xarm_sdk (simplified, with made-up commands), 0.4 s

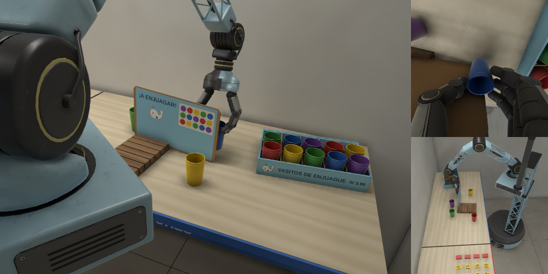R 621 321 128, -19 -17 -97, 66 -76 0, 50, tips 0 -35 175, 30 31 177, 0 38 179, -30 31 177. Base. Camera 47 -386 584, 53 70 -49, 82 -58 5
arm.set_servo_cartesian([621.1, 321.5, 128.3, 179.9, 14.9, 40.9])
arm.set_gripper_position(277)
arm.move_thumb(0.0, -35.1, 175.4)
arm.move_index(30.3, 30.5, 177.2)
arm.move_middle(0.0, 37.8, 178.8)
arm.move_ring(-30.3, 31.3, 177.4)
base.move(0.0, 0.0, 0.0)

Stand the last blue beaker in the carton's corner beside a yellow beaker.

arm.set_servo_cartesian([645.7, 299.2, 172.7, 179.8, 15.1, 59.0])
arm.set_gripper_position(193)
arm.move_thumb(0.0, -29.8, 174.0)
arm.move_index(30.3, 30.7, 177.0)
arm.move_middle(0.0, 29.1, 176.9)
arm.move_ring(-30.3, 30.8, 177.0)
